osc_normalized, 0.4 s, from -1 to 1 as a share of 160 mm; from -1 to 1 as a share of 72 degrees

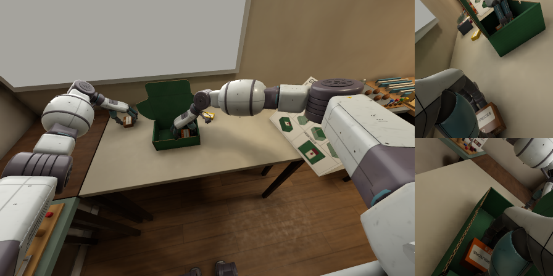R 709 20 25, 9 0 -100, 1 100 0, 59, tips 21 18 153, 30 97 155, 6 98 154. L 882 364 27, 8 2 -100, -16 99 0, 48, tips 22 -23 153, 30 -91 154, 6 -92 155. Base. Head -10 50. Camera 176 -13 618, 63 -11 -77, -17 -98 0

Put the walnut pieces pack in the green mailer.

[-0.003, 0.010, 0.465, 0.000, 0.000, 0.000, 0.00, 0.000, 0.000, 0.000, 0.000, 0.000, 0.000, 0.000, 0.000, 0.000, -0.112, -0.009, 0.360, 0.001, 0.000, -0.003, 0.45, 0.000, -0.008, -0.001, 0.000, 0.011, 0.001, 0.000, 0.018, -0.005, 0.000, 0.000, 0.000, 0.000, 0.000]
